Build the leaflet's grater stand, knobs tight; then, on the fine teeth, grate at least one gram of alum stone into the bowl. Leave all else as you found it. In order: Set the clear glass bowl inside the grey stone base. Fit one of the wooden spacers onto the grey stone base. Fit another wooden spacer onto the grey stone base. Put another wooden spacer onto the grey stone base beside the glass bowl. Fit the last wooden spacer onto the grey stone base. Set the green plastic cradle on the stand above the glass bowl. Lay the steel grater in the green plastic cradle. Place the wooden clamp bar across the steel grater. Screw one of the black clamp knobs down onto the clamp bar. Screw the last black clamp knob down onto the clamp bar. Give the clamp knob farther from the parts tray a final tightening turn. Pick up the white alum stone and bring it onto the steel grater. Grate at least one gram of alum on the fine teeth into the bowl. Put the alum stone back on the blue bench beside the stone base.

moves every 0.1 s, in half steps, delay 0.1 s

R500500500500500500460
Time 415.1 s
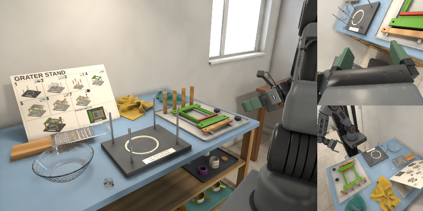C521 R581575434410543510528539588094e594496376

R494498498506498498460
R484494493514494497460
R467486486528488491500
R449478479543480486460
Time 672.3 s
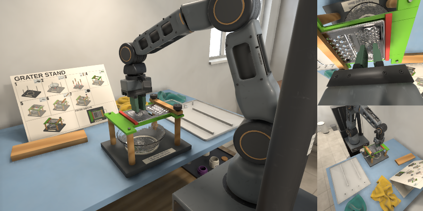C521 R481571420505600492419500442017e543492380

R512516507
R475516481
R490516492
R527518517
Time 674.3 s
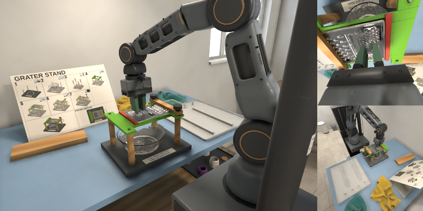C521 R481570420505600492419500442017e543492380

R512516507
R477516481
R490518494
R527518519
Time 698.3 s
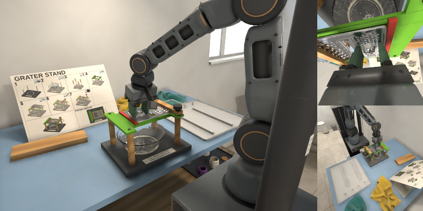C521 R481573421483596523418500442040e555488371

R502500500500500500493
hold
hold
R500500500500500500493
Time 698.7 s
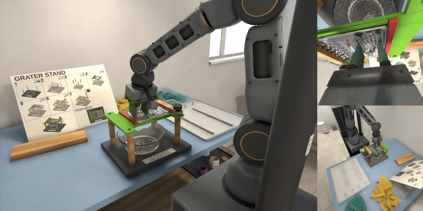C521 R482573421483596523418500442033e556488371

R500500500500500500493
R500500500500500500493
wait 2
R500500500500500500493
R500492500500500500504
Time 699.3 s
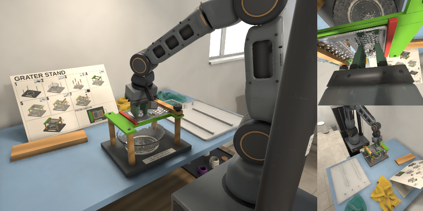C521 R482573421483596523418500442027e556488371

R498482496
R491474480500498500500
R482470461
R473474435500496500500
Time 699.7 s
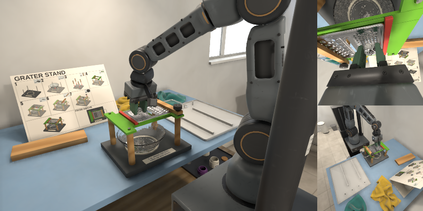C521 R481570419483596523419500442027e557488370

R464484412500494500500
R457492396500492500500
R454498388498492502500
R454506388498492502500
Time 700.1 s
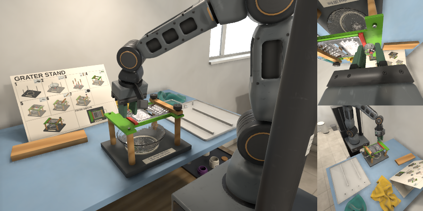C521 R473566401482596524421501438027e558488368

R455516394498492500500
R464538416498492500500
R475562441498492500500
R486590467500492500500
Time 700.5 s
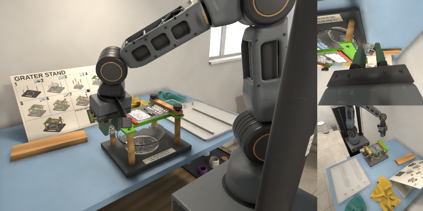C521 R464570379481596522425500434027e552489366

R493612486500492500500
R496618498498494502500
R496612504498494502500
R494598508
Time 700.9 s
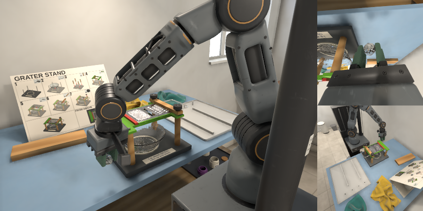C521 R462592374480596521429500430027e539492366

R494576508500498500500
R496552508
R496530506
R498512504
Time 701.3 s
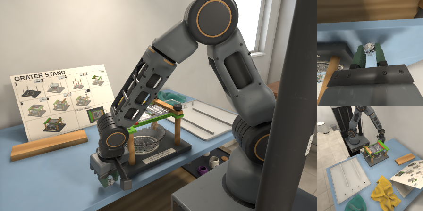C521 R461609376479596520430500428027e526498366

hold
R500500500
hold
R500500500500500500525
hold
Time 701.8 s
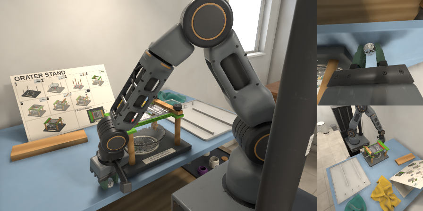C521 R460611376479596520430500428027e525498366

hold
hold
hold
hold
